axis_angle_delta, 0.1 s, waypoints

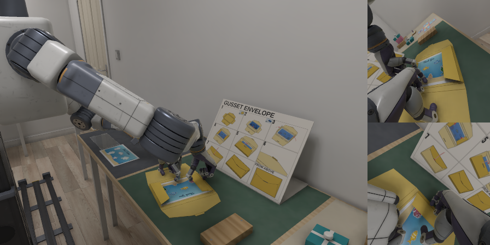R 510 -243 19, -32 0 -95, 95 0 -32, 36, tips 15 11 114, 16 81 114, 6 44 75, -9 40 66, -21 39 60. L 442 -147 6, 2 -4 -100, -21 98 -5, 38, tips 15 -10 113, 15 -83 114, 6 -44 74, -10 -40 66, -21 -39 60. Base. Camera -2 -882 547, 54 77 -34, 81 -58 -2

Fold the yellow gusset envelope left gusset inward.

right position: 0.0 -0.1 -0.1; rotation: 0.25 -0.96 -0.11 0.7; gripper: 3.6; thumb: 0.0 -0.1 0.0; index: 0.0 -0.1 0.1; middle: 0.0 0.0 0.0; ring: 0.0 0.0 0.0; little: 0.0 0.0 0.0
left position: -0.2 0.4 -1.0; rotation: 0.91 0.40 -0.13 0.9; gripper: 3.8; thumb: 0.0 0.0 0.0; index: 0.0 -0.1 0.2; middle: 0.0 0.0 0.0; ring: 0.0 0.0 0.0; little: 0.0 0.0 0.2
base: 0.0 0.0 0.0
